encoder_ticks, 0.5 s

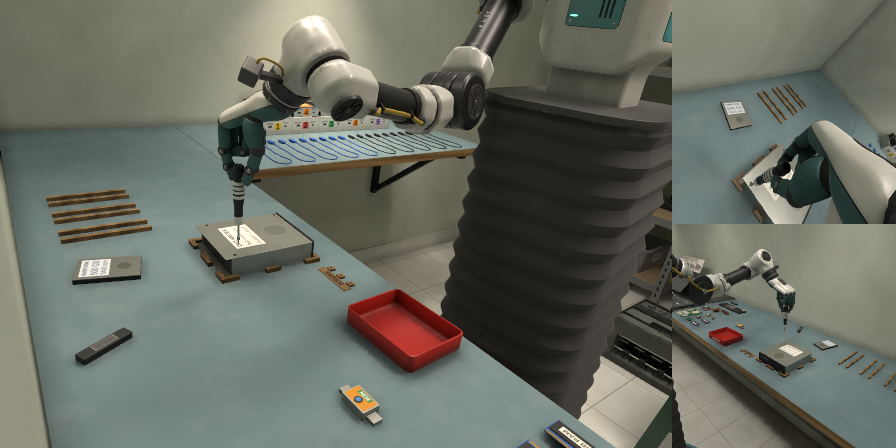R joints 39 -8 63 -45 -92 76, 582 -266 989, 3 -3 -100, 23 -97 3, 4, tips 15 33 124, 16 60 125, 7 44 67, -9 40 59, -20 38 54. Torso joints 456. Base. Camera 978 338 1226, -66 -64 -40, -72 68 9
2489,1956,2761,1540,1003,2913,4,15,33,124,16,60,125,7,44,67,-9,40,59,-20,38,54,456,0,0,2048

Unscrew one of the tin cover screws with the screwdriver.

2624,1976,2484,1575,889,3290,0,16,45,121,17,49,122,7,44,68,-9,40,60,-20,39,54,456,0,0,2048
